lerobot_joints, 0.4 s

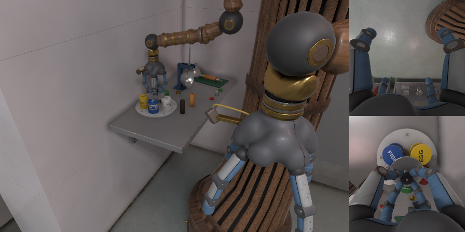R joints 14 -10 24 88 4 -79 72, 347 -492 113, 0 0 -100, -34 -94 0, 30, tips 0 -25 178, 24 0 178, 0 25 179, -26 0 179. L joints -62 -41 71 116 39 -98 93, 397 516 361, 0 0 -100, 0 -100 0, 195, tips 0 110 179, 110 0 179, 0 -110 179, -110 0 179. Torso joints 745. Base. Camera 657 767 733, -27 -80 -53, -95 33 -1
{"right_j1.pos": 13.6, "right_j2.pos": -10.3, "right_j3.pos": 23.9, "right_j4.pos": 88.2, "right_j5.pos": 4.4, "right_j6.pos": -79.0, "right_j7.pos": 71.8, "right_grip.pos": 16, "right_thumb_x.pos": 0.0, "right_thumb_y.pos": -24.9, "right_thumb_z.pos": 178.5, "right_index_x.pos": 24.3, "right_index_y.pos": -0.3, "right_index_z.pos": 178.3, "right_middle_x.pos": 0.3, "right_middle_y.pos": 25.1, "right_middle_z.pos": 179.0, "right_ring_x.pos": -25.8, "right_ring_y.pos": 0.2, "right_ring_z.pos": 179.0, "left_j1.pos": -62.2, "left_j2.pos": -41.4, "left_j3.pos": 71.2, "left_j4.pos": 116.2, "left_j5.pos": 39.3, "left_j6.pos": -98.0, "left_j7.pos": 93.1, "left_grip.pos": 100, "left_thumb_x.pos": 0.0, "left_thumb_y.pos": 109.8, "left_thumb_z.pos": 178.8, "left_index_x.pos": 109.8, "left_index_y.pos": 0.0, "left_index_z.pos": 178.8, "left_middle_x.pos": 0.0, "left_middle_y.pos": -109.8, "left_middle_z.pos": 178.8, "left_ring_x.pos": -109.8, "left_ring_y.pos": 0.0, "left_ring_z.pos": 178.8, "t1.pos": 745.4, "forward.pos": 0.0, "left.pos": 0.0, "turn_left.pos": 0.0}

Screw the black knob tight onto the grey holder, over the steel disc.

{"right_j1.pos": 19.8, "right_j2.pos": -9.9, "right_j3.pos": 19.1, "right_j4.pos": 88.3, "right_j5.pos": 3.5, "right_j6.pos": -79.2, "right_j7.pos": 115.8, "right_grip.pos": 8, "right_thumb_x.pos": 0.0, "right_thumb_y.pos": -16.4, "right_thumb_z.pos": 174.6, "right_index_x.pos": 11.0, "right_index_y.pos": 0.5, "right_index_z.pos": 172.4, "right_middle_x.pos": 0.0, "right_middle_y.pos": 10.5, "right_middle_z.pos": 172.5, "right_ring_x.pos": -12.5, "right_ring_y.pos": 1.2, "right_ring_z.pos": 172.7, "left_j1.pos": -62.1, "left_j2.pos": -41.4, "left_j3.pos": 71.2, "left_j4.pos": 116.2, "left_j5.pos": 39.3, "left_j6.pos": -98.0, "left_j7.pos": 93.1, "left_grip.pos": 100, "left_thumb_x.pos": 0.0, "left_thumb_y.pos": 109.8, "left_thumb_z.pos": 178.8, "left_index_x.pos": 109.8, "left_index_y.pos": 0.0, "left_index_z.pos": 178.8, "left_middle_x.pos": 0.0, "left_middle_y.pos": -109.8, "left_middle_z.pos": 178.8, "left_ring_x.pos": -109.8, "left_ring_y.pos": 0.0, "left_ring_z.pos": 178.8, "t1.pos": 745.5, "forward.pos": -0.1, "left.pos": 0.1, "turn_left.pos": 0.0}
